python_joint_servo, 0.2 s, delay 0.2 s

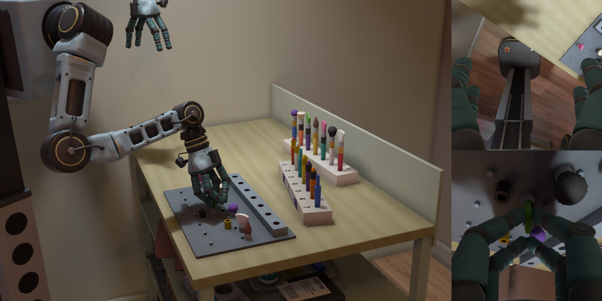R joints -33 7 25 128 -2 -92 -19, 239 -448 53, 1 -36 -93, 100 3 0, 1, tips 19 -7 130, 19 10 131, -19 5 130, -19 -5 130. L joints 108 3 -86 83 -73 97 -9, 406 -70 390, 0 0 -100, 0 -100 0, 112, tips 19 66 131, 19 -66 131, -19 -66 131, -19 66 131. Torso joints 792. Base. Camera -635 -1209 610, 72 60 -35, 62 -78 -5
right.servo_j([-0.580, 0.116, 0.432, 2.233, -0.028, -1.606, -0.324])
right.gripper.move(0.001)
right.move_thumb(0.019, -0.007, 0.130)
right.move_index(0.019, 0.010, 0.131)
right.move_middle(-0.019, 0.005, 0.130)
right.move_ring(-0.019, -0.005, 0.130)
left.servo_j([1.881, 0.061, -1.504, 1.450, -1.271, 1.689, -0.152])
left.gripper.move(0.112)
left.move_thumb(0.019, 0.066, 0.131)
left.move_index(0.019, -0.066, 0.131)
left.move_middle(-0.019, -0.066, 0.131)
left.move_ring(-0.019, 0.066, 0.131)
torso.move(0.792)
base.move(0.000, 0.000, 0.000)

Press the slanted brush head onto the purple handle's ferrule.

right.servo_j([-0.578, 0.123, 0.447, 2.274, -0.014, -1.652, -0.333])
right.gripper.move(0.000)
right.move_thumb(0.019, 0.025, 0.107)
right.move_index(0.019, -0.035, 0.091)
right.move_middle(-0.019, -0.036, 0.091)
right.move_ring(-0.019, 0.035, 0.091)
